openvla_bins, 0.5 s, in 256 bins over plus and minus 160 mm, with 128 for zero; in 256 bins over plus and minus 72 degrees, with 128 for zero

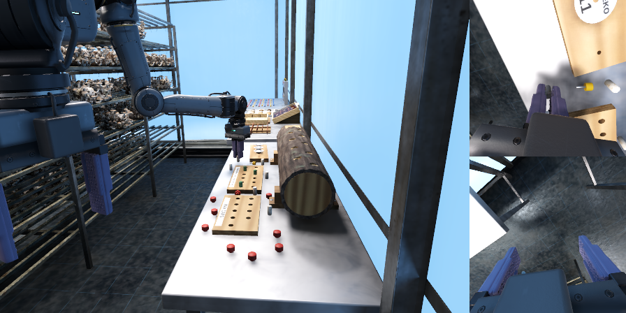R -188 69 323, 4 96 28, -50 26 -83, 94. L 15 -7 1268, 3 96 28, 83 13 -55, 10. Base. Camera 381, -4 -96 -28

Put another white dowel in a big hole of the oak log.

128 128 128 128 128 128 255 180 79 108 132 134 126 0 128 128 128
